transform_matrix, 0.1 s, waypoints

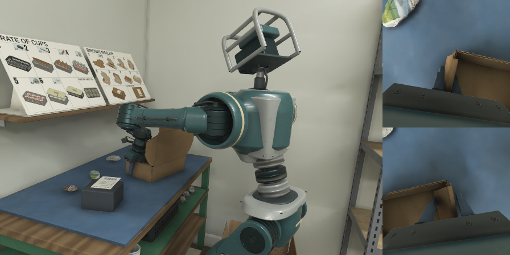R 608 -107 61, 34 3 -94, 8 -100 0, 46. L 586 126 35, 31 3 -95, 7 -100 0, 9. Base. Camera -435 928 518, 63 -75 -19, -76 -65 6
right matrix: 0.938 0.077 0.338 0.608 0.072 -0.997 0.029 -0.107 0.339 -0.003 -0.941 0.061; gripper: 0.046
left matrix: 0.946 0.074 0.315 0.586 0.069 -0.997 0.026 0.126 0.316 -0.003 -0.949 0.035; gripper: 0.009
base: 0.000 0.000 0.000

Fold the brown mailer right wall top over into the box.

right matrix: 0.938 0.072 0.340 0.608 0.067 -0.997 0.028 -0.108 0.341 -0.004 -0.940 0.091
left matrix: 0.940 0.070 0.335 0.588 0.066 -0.998 0.026 0.128 0.336 -0.002 -0.942 0.032; gripper: 0.007
